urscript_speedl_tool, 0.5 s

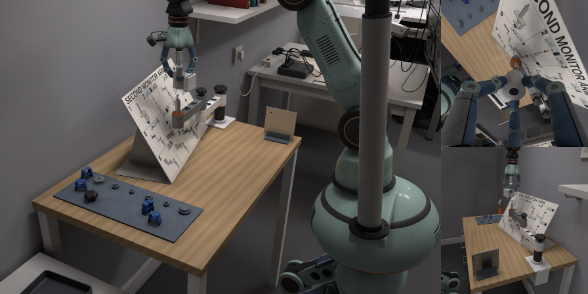R -107 443 1260, 1 100 0, -11 0 99, 31, tips 0 -23 145, 19 11 145, -22 13 146. Base. Camera 1529, 2 48 88, 100 -5 0

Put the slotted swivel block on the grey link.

speedl(in_tool([0.008, 0.005, 0.031, 0.00, 0.00, 0.00]), a=5)
rq_move(226)
set_thumb([0.000, 0.000, 0.000])
set_index([0.000, 0.000, 0.000])
set_middle([0.000, 0.000, 0.000])
set_base([0.000, 0.000, 0.000])
